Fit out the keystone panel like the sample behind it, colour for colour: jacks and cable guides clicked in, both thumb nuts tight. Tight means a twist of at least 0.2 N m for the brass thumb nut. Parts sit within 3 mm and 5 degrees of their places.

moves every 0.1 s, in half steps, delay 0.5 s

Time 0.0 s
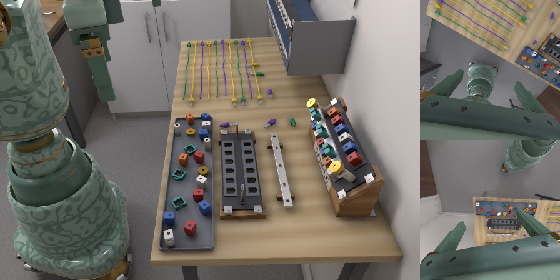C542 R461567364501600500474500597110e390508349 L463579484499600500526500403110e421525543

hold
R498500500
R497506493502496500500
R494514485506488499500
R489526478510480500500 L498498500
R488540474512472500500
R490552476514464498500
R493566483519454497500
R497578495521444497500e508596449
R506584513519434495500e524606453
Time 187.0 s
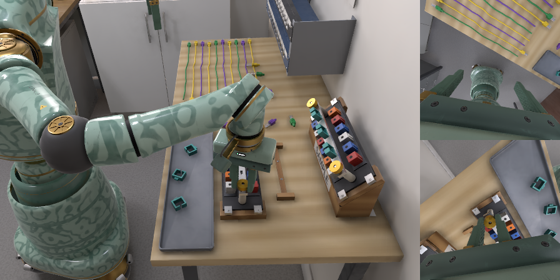C542 R516636365500600500410500545023e446587348 L459601500499600500526500403110e421546561

R502498500498604498500
R502498500498604498500
R502498500498604498500e500486500
R502498500498604498500
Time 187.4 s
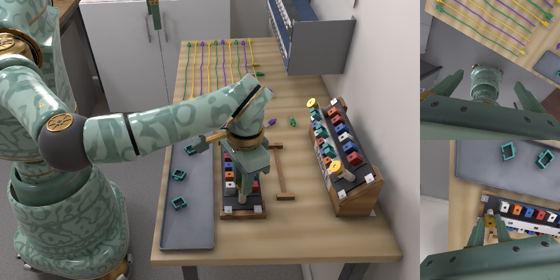C542 R516636365500600501467499594023e445586348 L459601500499600500526500403110e421546561

R502498498498604498500
R500498498500604500500
R500498498500602500500
R500498498498590500500
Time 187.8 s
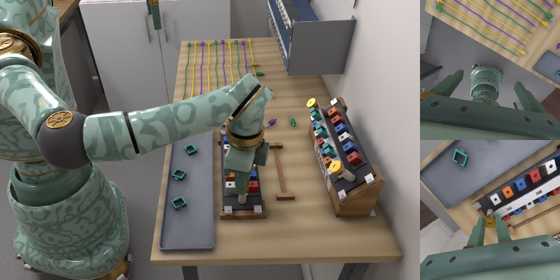C542 R516636365500600501543500590023e445585348 L459601500499600500526500403110e420546561

R500498498498572500500
R500498498498540500500
R500498498500514500500
hold
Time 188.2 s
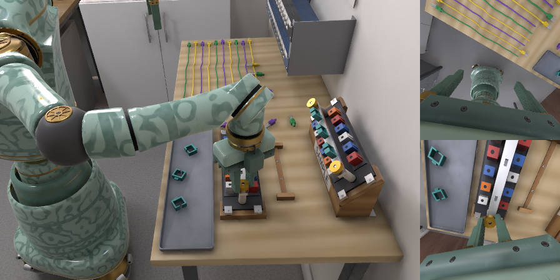C542 R516636365500600501594500535023e445583348 L459601500499600500526500403110e420546561

hold
R498500500
hold
hold
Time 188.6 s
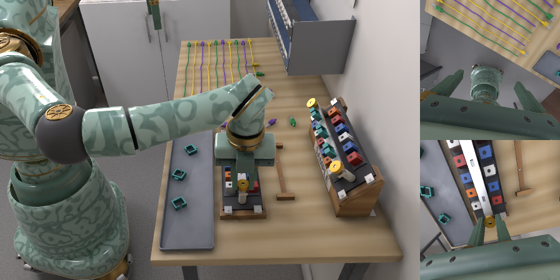C542 R516636365500600501600500493023e446582348 L459601500499600500526500403110e420546561

hold
R498500500500500500510
R498500500500500500509
R500498500
hold
R500498500500490500500
R498498500500468500500
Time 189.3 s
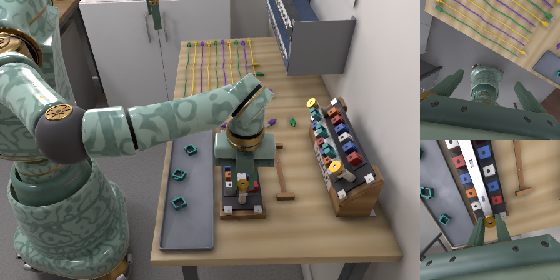C542 R516636365500600501600500492026e445582348 L459601500499600500526500403110e421546561

R498498498500444498500
R500498498500420498500
R500500500500404500500
R500500502500396500500
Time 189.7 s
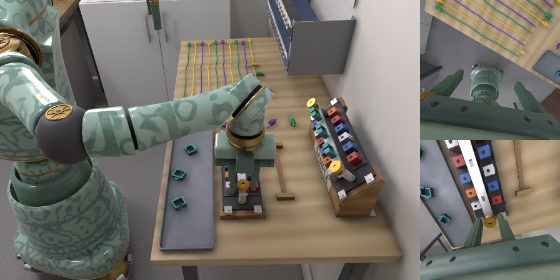C542 R516636365500600501600500493032e446582348 L459601500499600500526500403110e421546561

R498500500500396500500
R498498500500396500500
R498498500500396500500
R500500500498396500500
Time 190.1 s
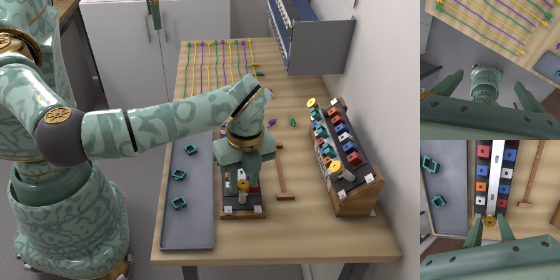C542 R516636365501600501592499540032e445583347 L459601500499600500526500403110e420546561

R500498500500396500500
R498498502500396500500e502500500
R498500500500396500500
R498498500500396500500
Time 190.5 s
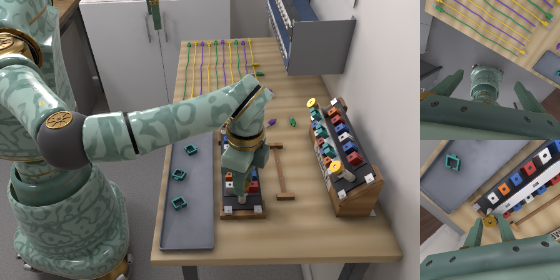C542 R516636365501600501538499593032e445585348 L459601500499600500526500403110e420546561

R500498500500396500500
R500498500500396500500
R498500500498396500500
R498500500498396500500
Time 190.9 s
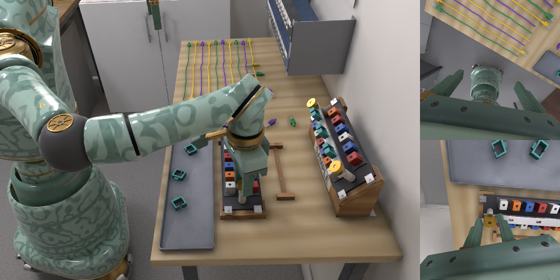C542 R516636365501600501462500593032e445586348 L459601500499600500526500403110e421546561

R500498500500396500500
R500498500500396500500
R498498500500396500500
R498500500500396500500e500500500
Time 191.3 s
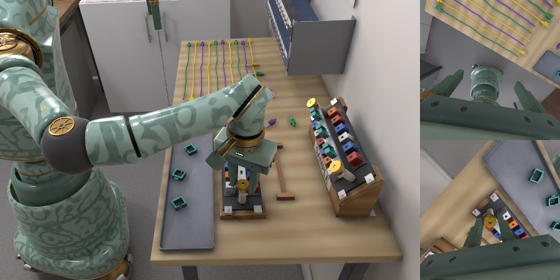C542 R516636365500600501408500540032e446587348 L459601500499600500526500403110e420546561

R500500500500396500500
R500498500500398500500
R498500500500396500500
R498498500500396500500
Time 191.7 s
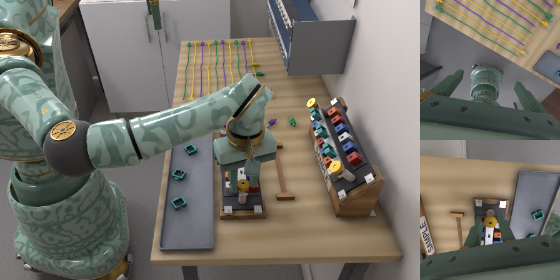C542 R516636365501600500407501464032e446589348 L459601500499600500526500403110e420546561

R498498502500396500500
R500498502500396500500
R500500500500402500500
R500500500500416500500
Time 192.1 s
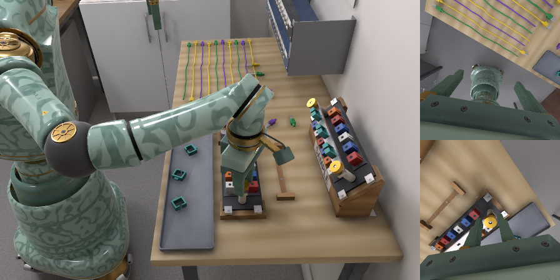C542 R516636365500600500458500409032e446590348 L459601500499600500526500403110e420546561

R498498500500438500468
R498498500500468500500
hold
hold
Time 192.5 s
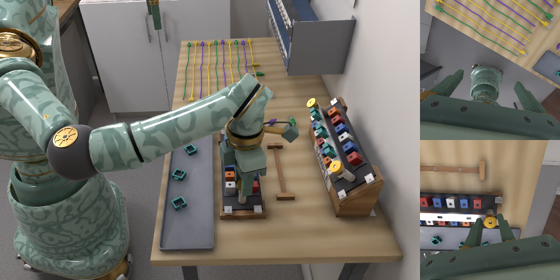C542 R516636365501600500533500406032e446592349 L459601500499600500526500403110e420546561

R498498500500510500500
R498498500500532500500
R498498500500556500500
R498498500500580500500
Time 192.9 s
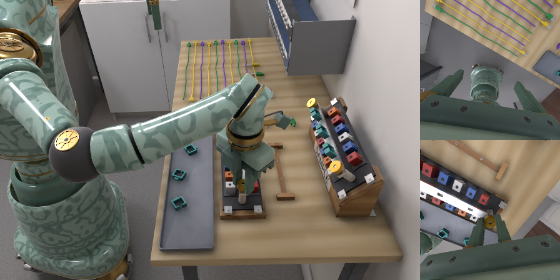C542 R516636365501600500566500425023e446594349 L459601500499600500526500403110e420546561

R498498500500598500500
R498498500500604500500
R498498500500604500500
R498498502500604500500e497484495
